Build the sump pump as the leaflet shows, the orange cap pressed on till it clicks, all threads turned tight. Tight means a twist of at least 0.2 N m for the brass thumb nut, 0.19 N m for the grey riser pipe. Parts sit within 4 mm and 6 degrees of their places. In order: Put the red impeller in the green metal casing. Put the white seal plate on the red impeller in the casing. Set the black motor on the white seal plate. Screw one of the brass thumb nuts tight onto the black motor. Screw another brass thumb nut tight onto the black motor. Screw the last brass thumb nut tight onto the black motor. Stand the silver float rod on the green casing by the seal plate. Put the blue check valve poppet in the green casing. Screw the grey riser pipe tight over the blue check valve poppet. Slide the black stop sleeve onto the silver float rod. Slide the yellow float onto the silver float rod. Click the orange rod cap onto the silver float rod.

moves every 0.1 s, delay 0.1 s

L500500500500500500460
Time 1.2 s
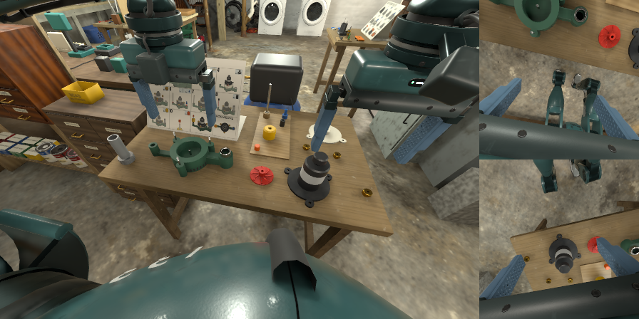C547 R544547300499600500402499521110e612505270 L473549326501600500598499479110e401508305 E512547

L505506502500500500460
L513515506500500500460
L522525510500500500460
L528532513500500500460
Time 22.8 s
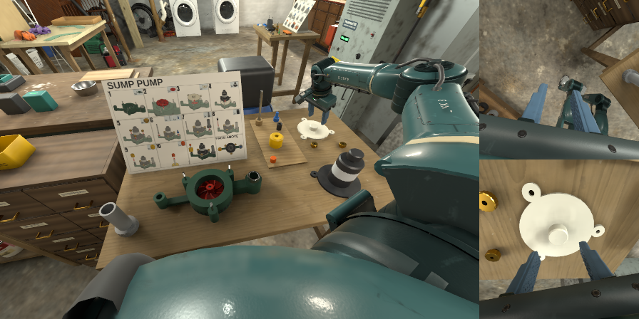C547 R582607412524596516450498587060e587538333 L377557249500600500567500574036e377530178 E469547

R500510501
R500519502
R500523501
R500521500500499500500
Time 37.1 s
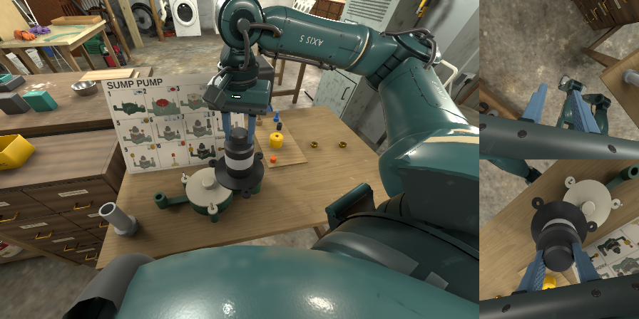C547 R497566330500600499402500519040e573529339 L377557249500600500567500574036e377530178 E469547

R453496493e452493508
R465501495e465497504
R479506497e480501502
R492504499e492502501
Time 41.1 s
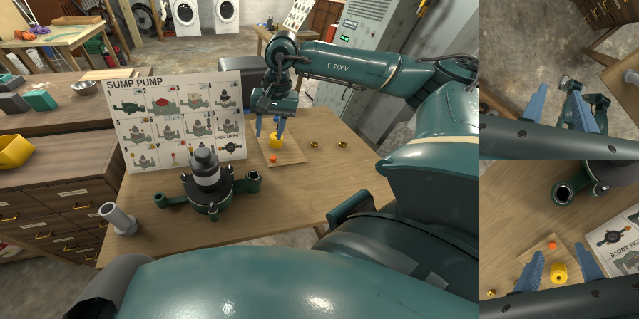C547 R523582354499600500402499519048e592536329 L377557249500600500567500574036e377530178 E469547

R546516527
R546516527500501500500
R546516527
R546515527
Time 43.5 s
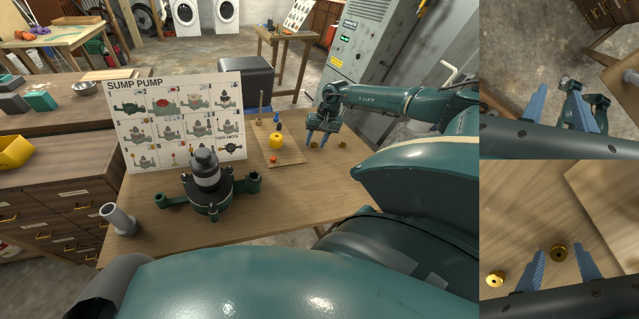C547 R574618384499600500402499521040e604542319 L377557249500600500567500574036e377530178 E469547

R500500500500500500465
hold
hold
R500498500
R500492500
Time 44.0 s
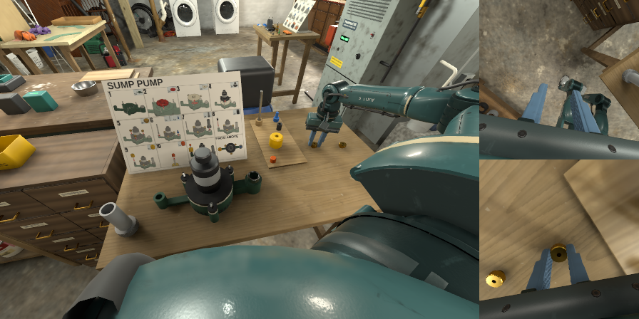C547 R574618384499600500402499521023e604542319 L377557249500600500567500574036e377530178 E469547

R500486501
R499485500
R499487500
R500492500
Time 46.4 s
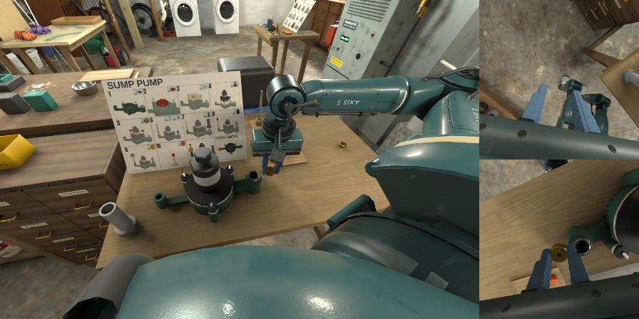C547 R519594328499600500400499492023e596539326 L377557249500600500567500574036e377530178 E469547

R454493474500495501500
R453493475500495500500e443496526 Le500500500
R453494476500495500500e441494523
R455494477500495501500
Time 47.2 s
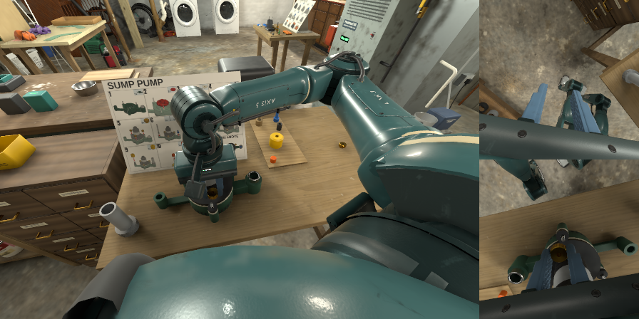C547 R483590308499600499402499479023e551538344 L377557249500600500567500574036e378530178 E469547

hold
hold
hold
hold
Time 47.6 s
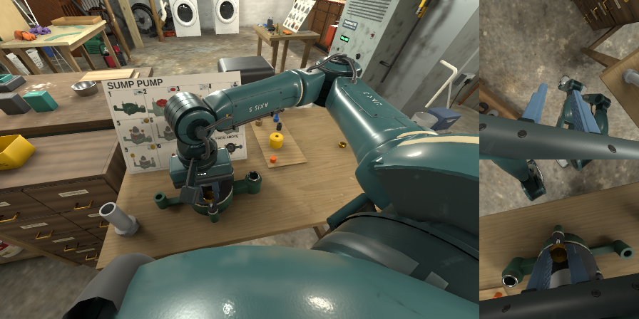C547 R482592307499600500403499477023e548539344 L377557249500600500567500574036e377530178 E469547

R501505500
R502510500
R502511500
R500509500
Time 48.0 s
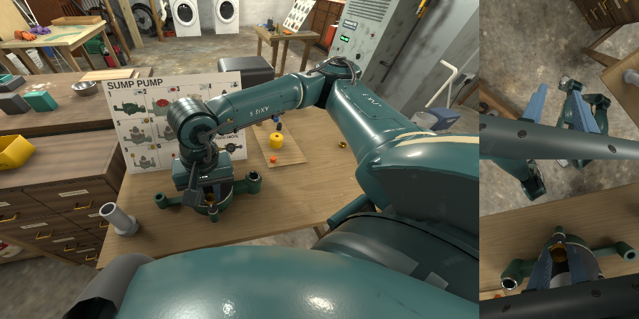C547 R482594308499600500403499477023e549540344 L377557249500600500567500574036e377530178 E469547

R500508500
R500508500
R500508500
R500508500
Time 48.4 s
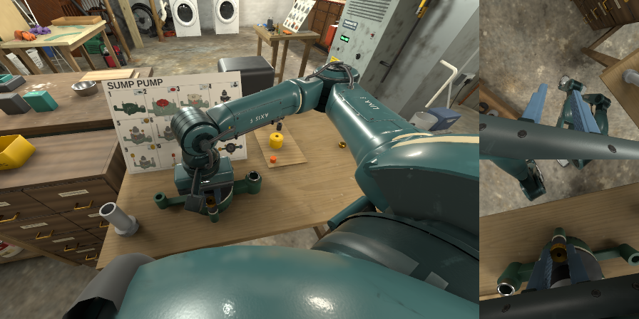C547 R482598307499600499403499477023e549542344 L377557249500600500567500574036e377530178 E469547

R500507500
R500506500
hold
hold
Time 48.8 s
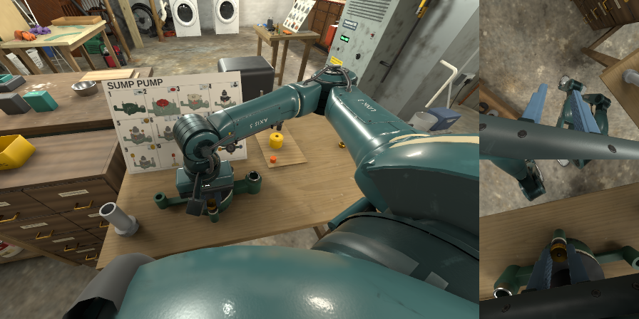C547 R482601308499600499403499477023e549544344 L377557249500600500567500574036e377530178 E469547

hold
R501501500500523500500
R501501500500545500500e501501500
R501501500500554500500
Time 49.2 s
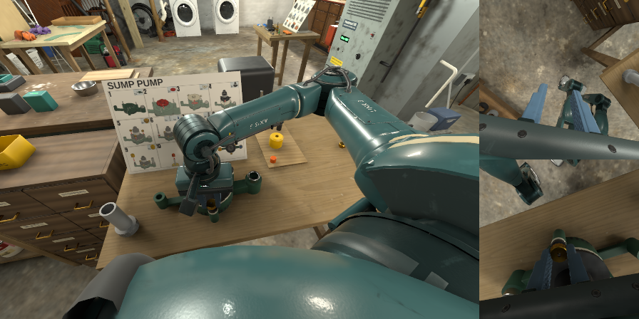C547 R482601308499600499400499500023e549544344 L377557249500600500567500574036e377530178 E469547

R501501500500552500510
R501501500500533500504
R501500501
R506499505503498498500
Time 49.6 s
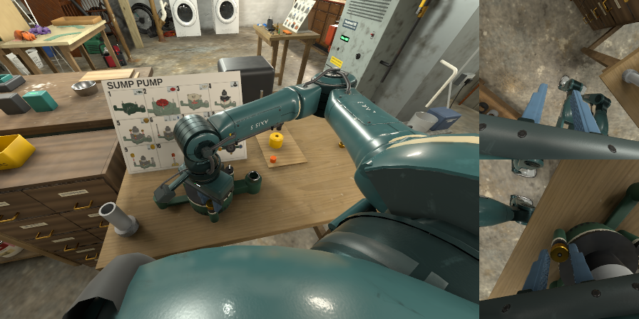C547 R482601308499600500417499555027e549545343 L377557249500600500567500574036e377530178 E469547

R510498510505493497500
R504499510504492497500
R496499505501491498500
R488499490500491500500
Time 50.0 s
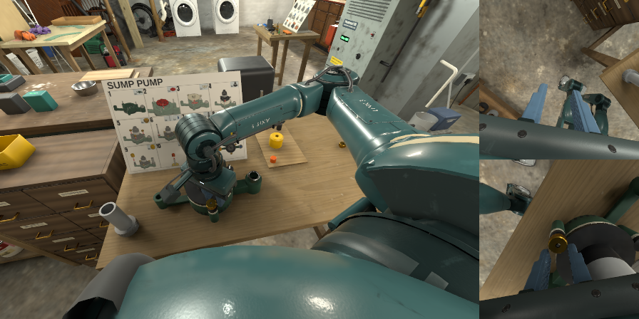C547 R484601311502600505412500548027e550544344 L377557249500600500567500574036e377530178 E469547

R486500476500492500500
R493500478500492501500
R504500490500491501500
R511500511500491501500
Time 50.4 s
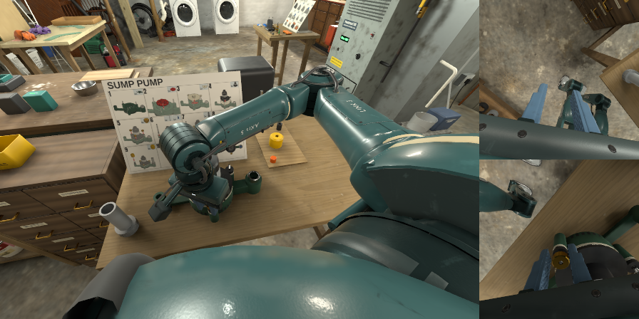C547 R481600304502600505407500536027e542544344 L377557249500600500567500574036e378530178 E469547

R511500526500492500500
R505500523500493499500
R496500508500492499500
R491500487500492500500
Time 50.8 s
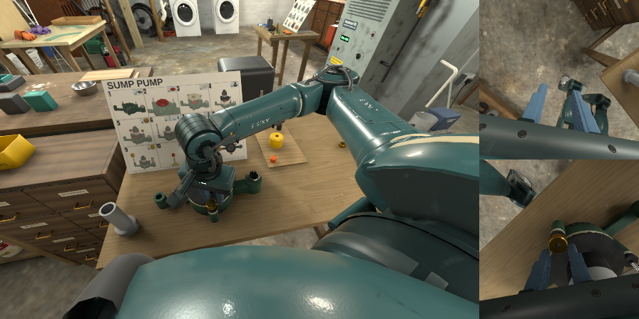C547 R483601311500600505403499524027e549544344 L377557249500600500567500574036e377530178 E469547

R492500473500492500500
R499500478500492500500e487498500
R506500493500492500500
R508500514500492500500
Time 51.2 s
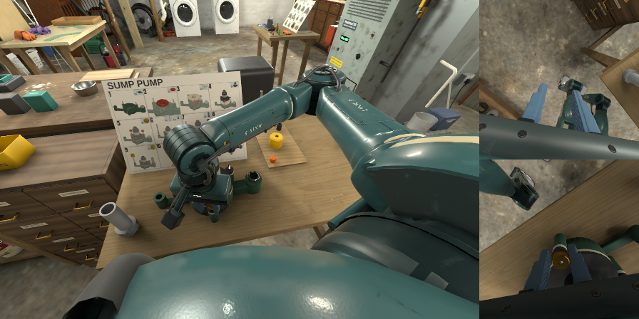C547 R482601304500600506401500512027e543544344 L377557249500600500567500574036e378530178 E469547

R504500527499491500500
R499500523500492500500
R495500507501492500500
R494499486501492500500
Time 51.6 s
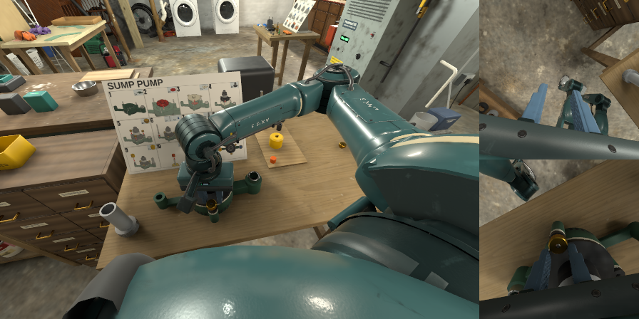C547 R482601311498600505400498499027e549543344 L377557249500600500567500574036e377530178 E469547

R499499473500492499500
R505499479500492500500
R507500493500492501500
R504500515500492500500
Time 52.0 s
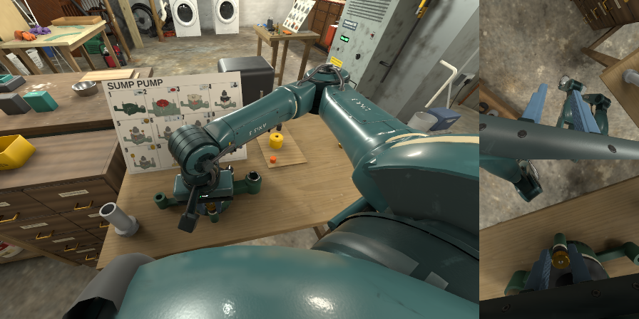C547 R483601304498600506401499486027e545543344 L377558249500600500567500574036e378530178 E469547

R497500528499492500500
R493500523500492499500
R493500505500492499500
R498500485500492500500
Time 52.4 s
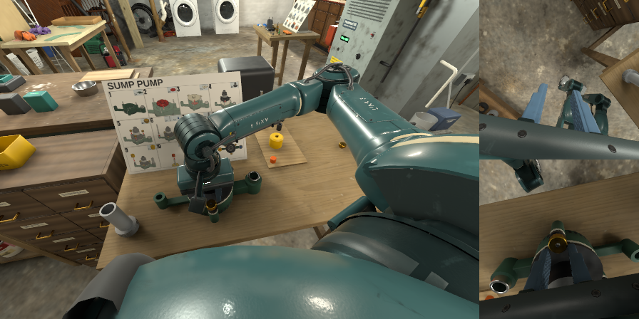C547 R481601311498600505403499474027e549543344 L377557249500600500567500574036e377530178 E469547

R506500473500492500500
R511500479500492501500
R509500495500492501500
R500500516500492500500
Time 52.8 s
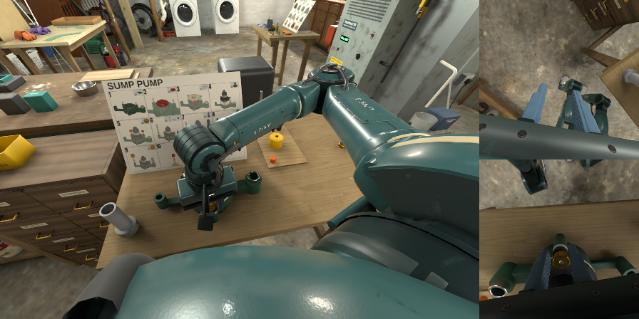C547 R484601304497600505407499463027e547543344 L377558249500600500567500574036e377530178 E469547

R490500527500492500500
R488500521500492499500
R491500504501492499500
R502500485501492500500
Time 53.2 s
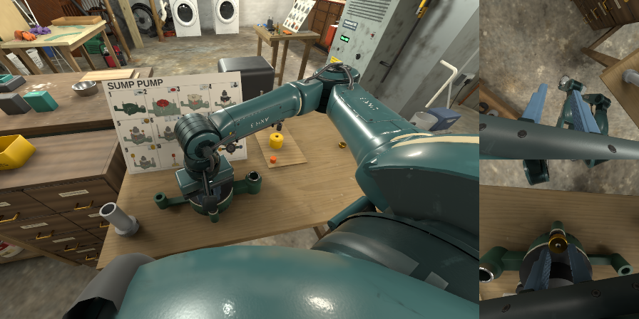C547 R480601311496600504413499451027e549543344 L377557249500600500567500574036e377530178 E469547

R513500475500492500500e501497501
R515500482499492500500
R510500498500492500500
R496500515500492500500
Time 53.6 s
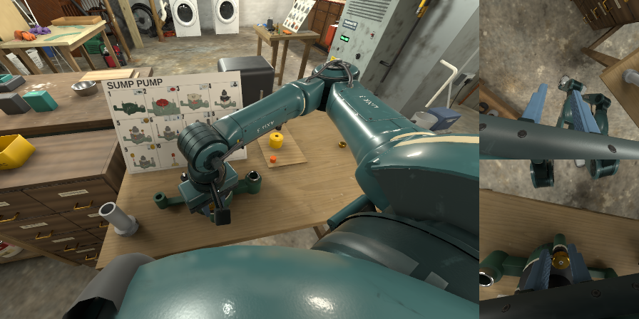C547 R485601304496600504420499441027e549541344 L377557249500600500567500574036e377530178 E469547

R484500523500492500500
R483500517500492500500
R490500502500492500500
R506500486500492500500
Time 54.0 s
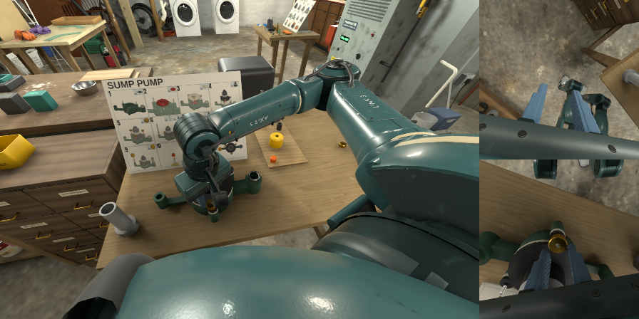C547 R480601310495600503428499431027e549541344 L377557249500600500567500574036e377530178 E469547

R519500479501492500500
R519499486500492500500
R509499500499492500500
R492500514499492500500
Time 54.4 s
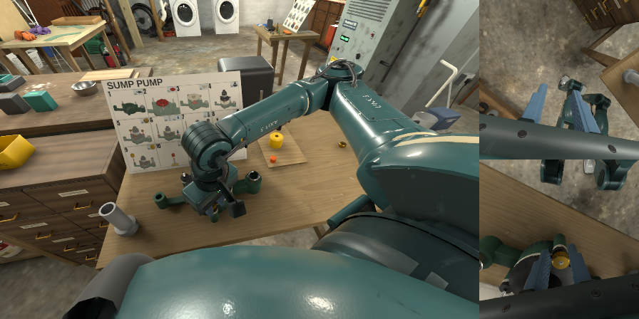C547 R485600305495600504437499423027e550541344 L377557249500600500567500574036e377530178 E469547

R479501519500492500500
R479500512501492500500
R490500500500492500500
R503500493498495498500
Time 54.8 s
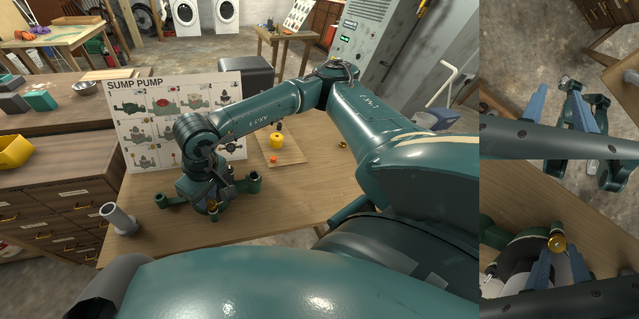C547 R479600309494600502447499415027e549541344 L377557249500600500567500574036e378530178 E469547

R513500493497499495500
R512500495498500496500
hold
hold
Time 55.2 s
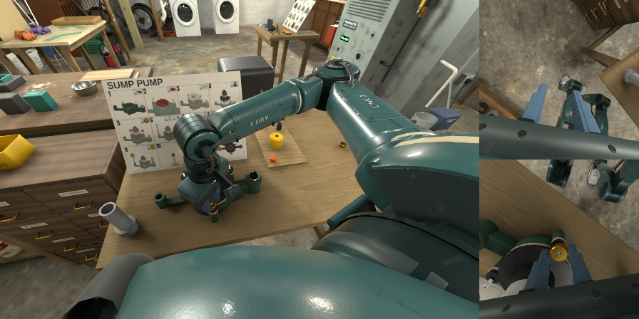C547 R482600307499600499449499414027e549541344 L377557249500600500567500574036e377530178 E469547

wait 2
R499500501
R494500507502500503500
R489500511503500505500
R490500505
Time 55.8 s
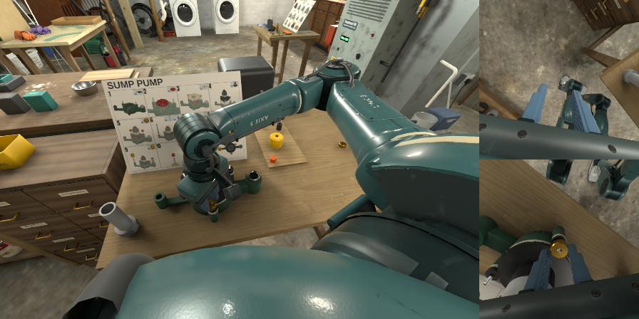C547 R481600309496600501450499414028e549541344 L377557249500600500567500574036e377530178 E469547

R495500496
R509500487500500501500
R523500484
R522500489
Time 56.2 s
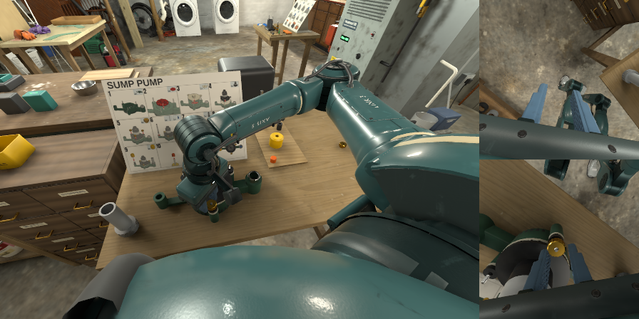C547 R482600307494600503449499414028e549541344 L377557249500600500567500574036e378530178 E469547

R510500501
R491501513e498496500
R477501516
R478500511
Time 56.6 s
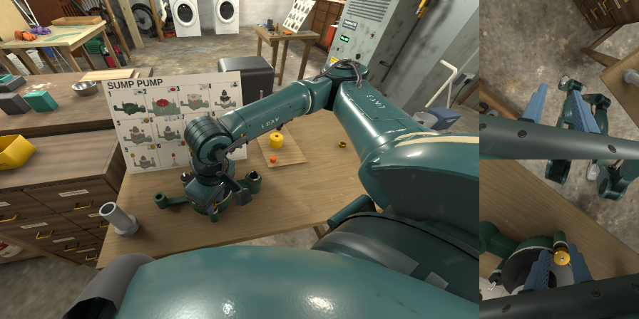C547 R483601308494600501450498414029e553541344 L377557249500600500567500574036e377530178 E469547

R491500499
R510500488
R523500484
R521499490
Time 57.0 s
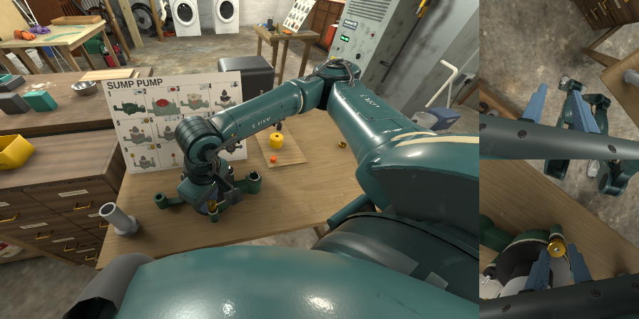C547 R482601307494600503449499414028e549541344 L377557249500600500567500574036e378530178 E469547

R510500501
R490500513
R477500515
R479500511
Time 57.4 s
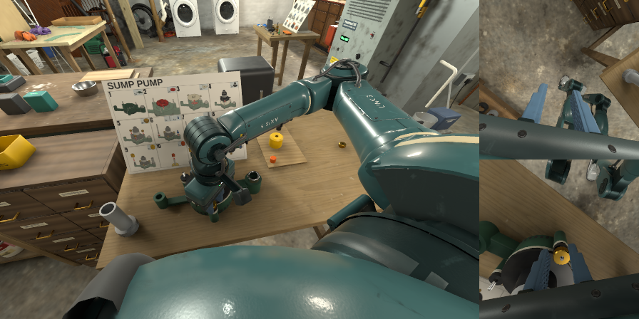C547 R482601308494600501450498414029e553541344 L377557249500600500567500574036e377530178 E469547

R491500500
R509500487501500500500
R522500483
R521500490
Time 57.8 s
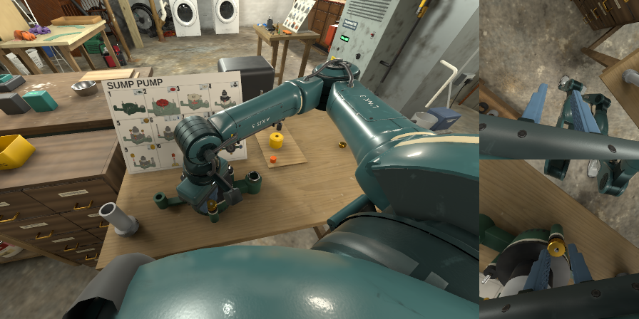C547 R482601307494600503449500414028e549541344 L377557249500600500567500574036e378530178 E469547

R510500501
R491500512
R477500516
R477500512
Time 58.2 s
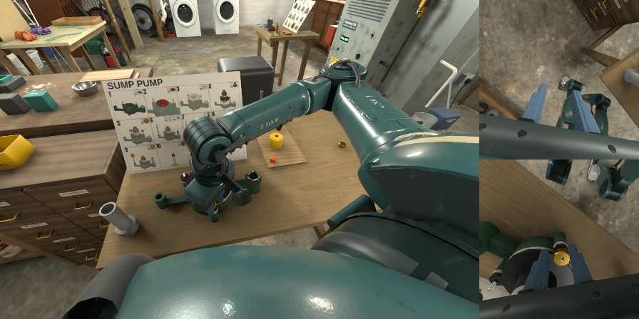C546 R483601308494600501450498413028e552541344 L377557249500600500567500574036e377530178 E469547

R488500501
R504500494499500498500
R513500494497500495500
R512500494497500495487
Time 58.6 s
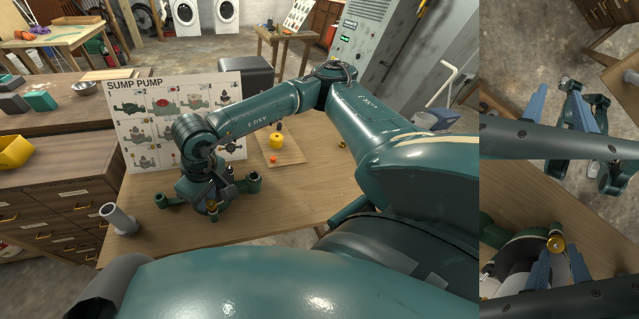C547 R480601308496600501449499414027e548541344 L377557249500600500567500574036e378530178 E469547

R505500498
hold
hold
R501500500500503500500
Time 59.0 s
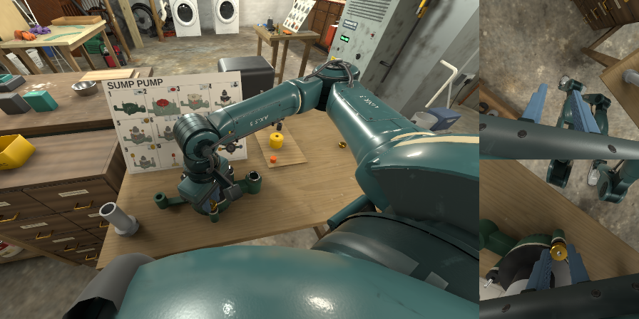C547 R482601307499600499449499414024e549541344 L377557249500600500567500574036e378530178 E469547

R501500500500517500500e500496500
R500500500500533500500
R500500500500540500500
R500500501500539500500
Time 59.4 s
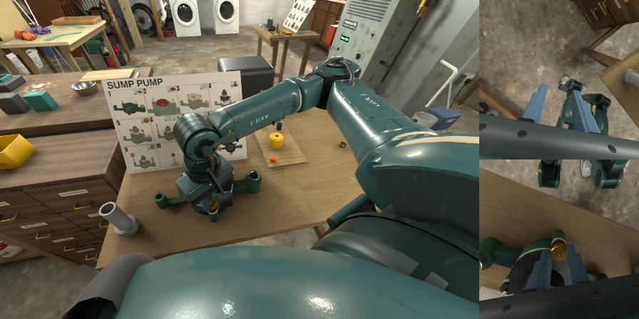C547 R482600307499600499424499435024e549540344 L377557249500600500567500574036e377530178 E469547

R500500501500525500500
R500500501500511500500
hold
hold
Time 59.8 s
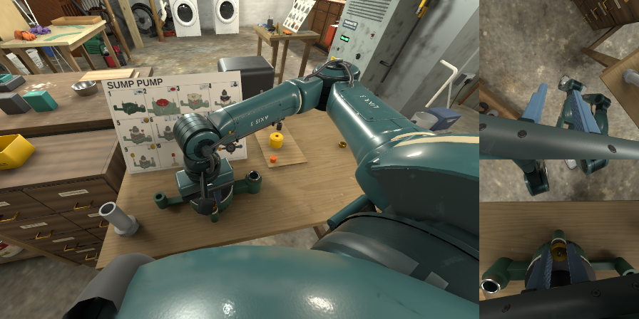C547 R482600307499600499409498459024e549541344 L377557249500600500567500574036e377530178 E469547

R500500501500501500517
hold
hold
hold
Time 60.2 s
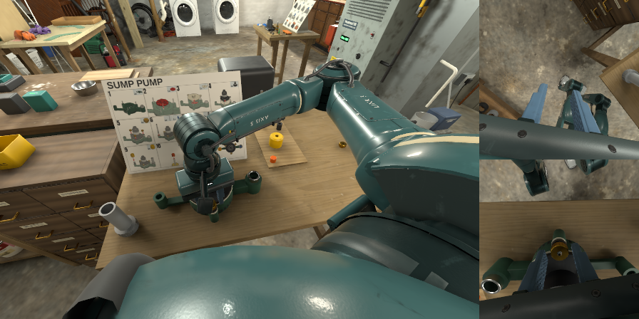C547 R482600308499600499408498460041e549541344 L377557249500600500567500574036e377530178 E469547

R501498500500500500507
R502488501
R507478503500501500500
R522483510500506500500
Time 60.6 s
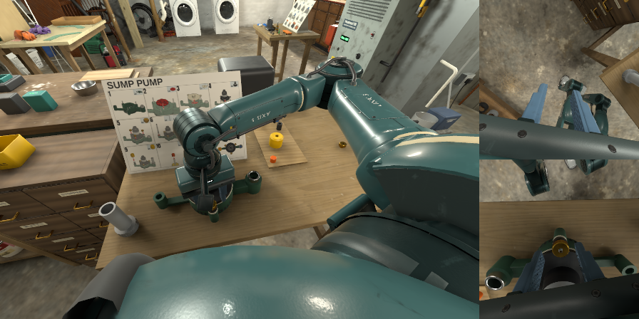C547 R483597308499600499408498460048e550540344 L377557249500600500567500574036e377530178 E469547

R539494517500510499500
R547501521500512499500
R547504521500512500500
R548505521500512500500
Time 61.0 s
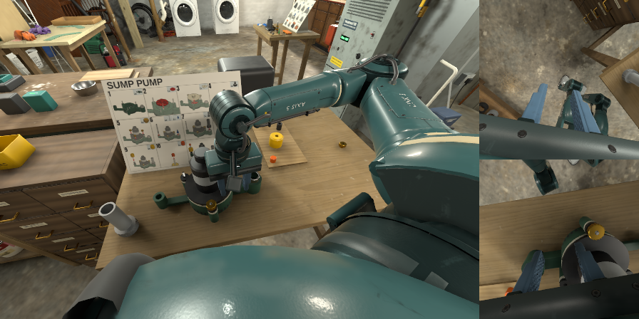C547 R499594315499600499403499474048e567538341 L377557249500600500567500574036e377530178 E469547

R548504522500512499500
R548504522500512499500
R548504521500512500500
R549504521500512500500
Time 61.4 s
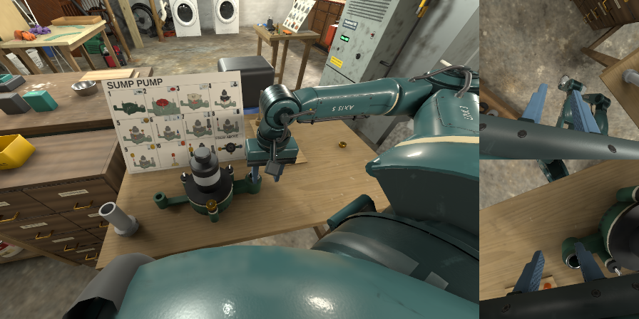C547 R520596325499600499400499492048e593539329 L377557249500600500567500574036e377530178 E469547

R548504520500512499500
R549505519500513499500
R549504518500513499500
R551504517500512499500
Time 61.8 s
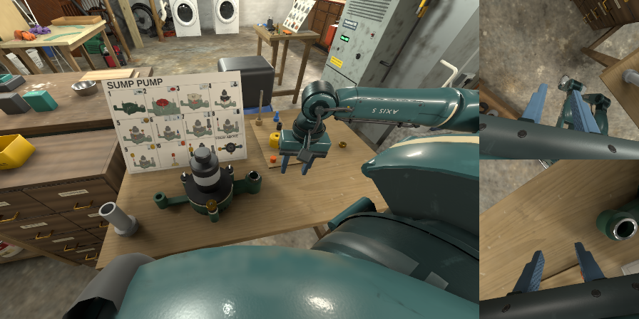C547 R541598334499600500401499511048e611538311 L377557249500600500567500574036e377530178 E469547

R550504515500512499500e519499461 Le500499500
R551504514500512500500e517500463
R551504512500512500500e513500466
R552505510500513499500e510499469
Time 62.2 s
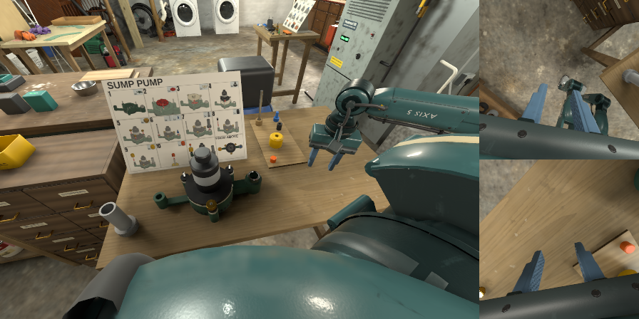C547 R563600340498600499404499529048e620538294 L377557249500600500567500574036e377530178 E469547

R551504509500512499500e507499473
R552504508500512499500e506499475
R552504507500512500500e504499479
R552504507500512500500e503499482
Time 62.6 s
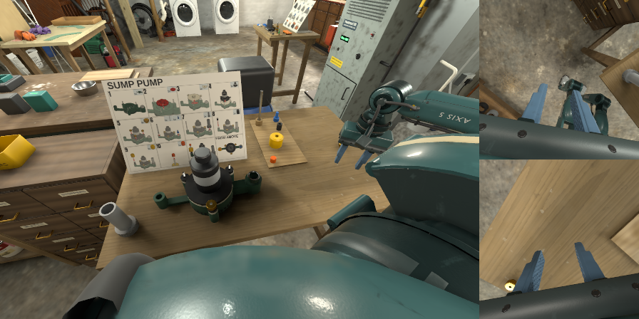C547 R586602344499600499411499546048e623537281 L377557249500600500567500574036e377530178 E469547

R552504507500512499500e502500487
R552504507500512499500e501500492
R551504507500512499500e501501495
R551504506500512499500
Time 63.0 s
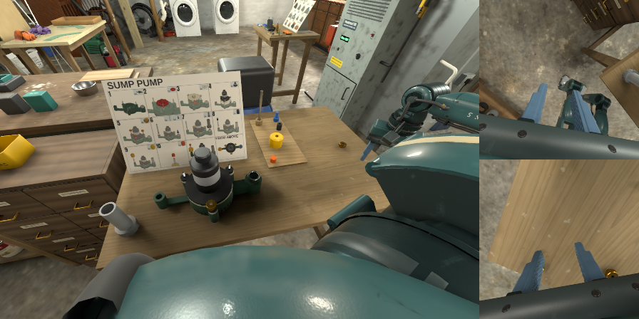C547 R608604348499600499421500561048e624537275 L377557249500600500567500574036e378530178 E469547

R547505506500511500500
R534509505500510500500
R521512503500507499500
R509508502500504499500
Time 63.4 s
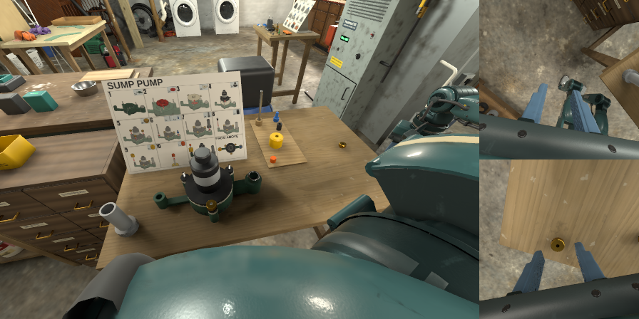C547 R626607350498600499432499573048e624537276 L377557249500600500567500574036e377530178 E469547

hold
hold
hold
R499509500501500500500
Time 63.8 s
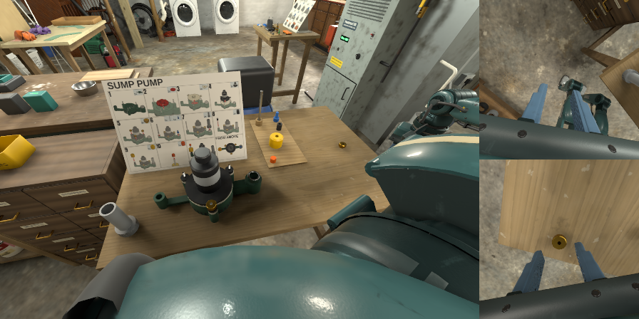C547 R627608350499600499433500574048e624537277 L377557249500600500567500574036e377530178 E469547

R499517500
R499519499e500504503
R499517499500499499500e500505502 Le499502501
R500513500
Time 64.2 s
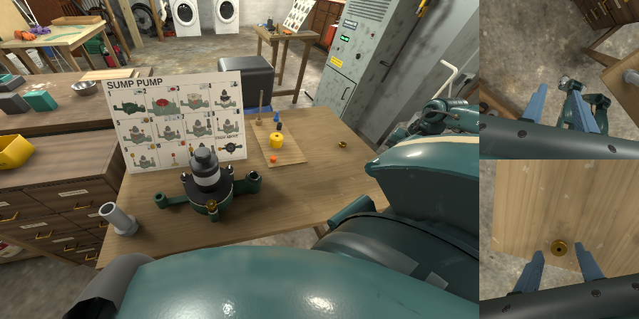C547 R627614350499600500433500574048e624538278 L377557249500600500567500574036e377530178 E469547

R500509500
R500505500
hold
hold
